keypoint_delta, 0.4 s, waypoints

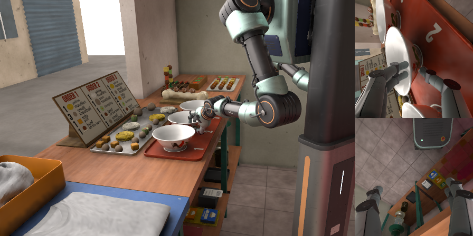R 448 463 1475, 0 100 0, -88 0 -47, 126, tips 0 -75 146, 12 74 147, -12 74 147. L 49 485 1270, -33 59 74, 25 81 -54, 22, tips 0 20 146, 12 -19 147, -12 -19 147. Base. Camera 1380, -2 33 94, 100 5 0

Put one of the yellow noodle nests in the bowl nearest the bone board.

R500500500 L508454484499506494500499501t500500500i500500500m500500500 B500500500
